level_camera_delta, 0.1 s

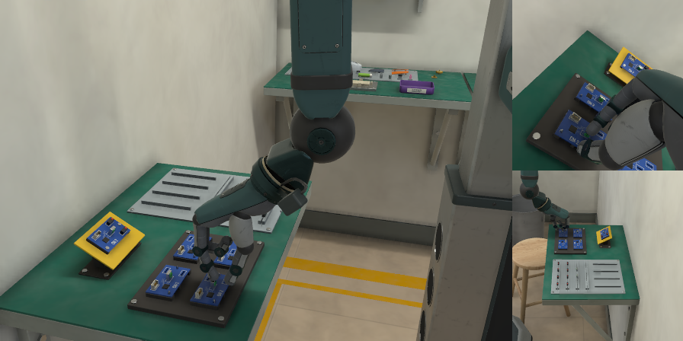R -48 391 534, -6 99 -12, -95 -2 33, 2, tips 15 33 124, 16 56 124, 7 44 74. Base. Camera 427, 0 41 91, 100 0 0

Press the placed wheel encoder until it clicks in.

R503512498500500498504t500500500i498508502m500500500
